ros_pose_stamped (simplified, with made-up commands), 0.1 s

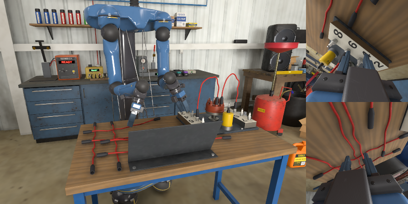R 441 -283 87, 6 -42 -91, 87 -43 25, 40. L 507 68 119, 29 33 -90, -95 -1 -31, 40. Base. Camera 1309 -729 515, -78 54 -30, 57 82 0
right_pose: {position: {x: 0.4413, y: -0.2830, z: 0.0873}, orientation: {x: 0.841, y: 0.495, z: -0.084, w: 0.199}}
right_gripper: {position: 0.0398}
left_pose: {position: {x: 0.5072, y: 0.0684, z: 0.1193}, orientation: {x: -0.711, y: 0.665, z: 0.007, w: 0.227}}
left_gripper: {position: 0.0398}
base: {forward: 0.0000, left: 0.0000, turn_left: 0.000}

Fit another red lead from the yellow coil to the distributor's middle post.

right_pose: {position: {x: 0.4343, y: -0.3346, z: 0.0797}, orientation: {x: 0.812, y: 0.516, z: -0.170, w: 0.212}}
left_pose: {position: {x: 0.5297, y: 0.0472, z: 0.1029}, orientation: {x: -0.637, y: 0.730, z: 0.064, w: 0.239}}
base: {forward: -0.0001, left: -0.0001, turn_left: 0.000}
